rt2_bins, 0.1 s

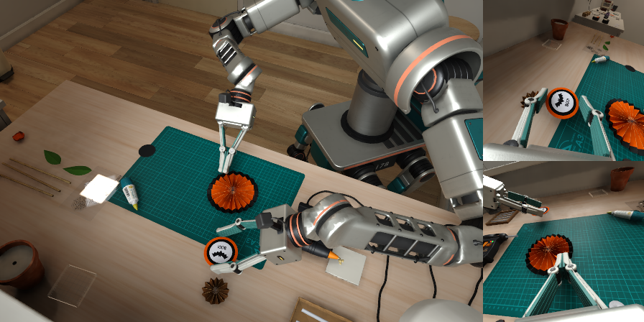R 649 187 30, 47 69 -54, 82 -57 0, 0. L 726 425 57, 74 -34 -58, -42 -91 -1, 74. Camera 793 770 775, -20 -61 -77, -94 33 -1

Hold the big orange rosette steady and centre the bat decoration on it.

0 128 128 128 128 128 128 255 120 112 128 128 128 123 132
